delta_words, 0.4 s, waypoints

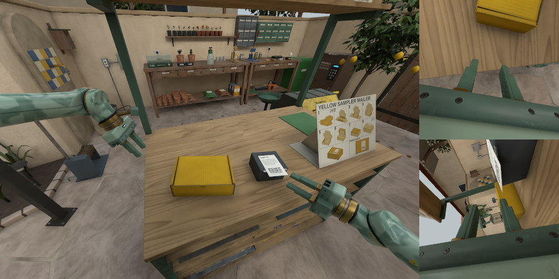R 285 403 295, -67 9 73, 2 99 -11, 37. L -267 355 404, 39 92 2, 1 2 -100, 38. Base. Head 0 37. Camera 515, 0 60 80, 100 0 0

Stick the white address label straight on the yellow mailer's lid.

R left 1 down 32 away 39 tipnear 1 close 8 L right 75 down 5 away 13 tipaway 2 ccw 1 tipleft 11 close 38 B500500500
